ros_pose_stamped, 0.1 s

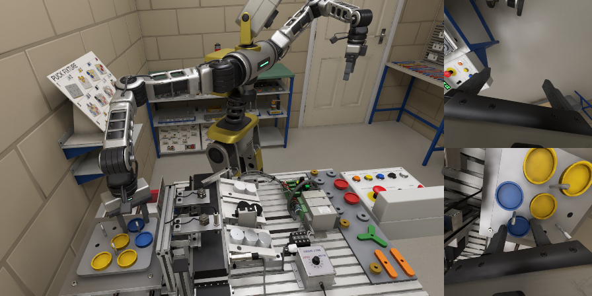R 45 -680 950, 0 0 -100, -40 -92 0, 49. L 396 244 1162, 0 0 -100, 0 100 0, 110. Base. Camera 520 -954 1485, -47 71 -53, 85 53 -4
right_pose: {position: {x: 0.0450, y: -0.6798, z: 0.9505}, orientation: {x: 0.979, y: -0.203, z: 0.001, w: 0.000}}
right_gripper: {position: 0.0489}
left_pose: {position: {x: 0.3964, y: 0.2440, z: 1.1618}, orientation: {x: 0.000, y: 1.000, z: 0.000, w: 0.000}}
left_gripper: {position: 0.1100}
base: {forward: 0.0000, left: 0.0000, turn_left: 0.000}

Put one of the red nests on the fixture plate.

right_pose: {position: {x: 0.0450, y: -0.6798, z: 0.9536}, orientation: {x: 0.979, y: -0.203, z: 0.001, w: 0.000}}
right_gripper: {position: 0.0599}
left_pose: {position: {x: 0.3964, y: 0.2439, z: 1.1619}, orientation: {x: 0.000, y: 1.000, z: 0.000, w: 0.000}}
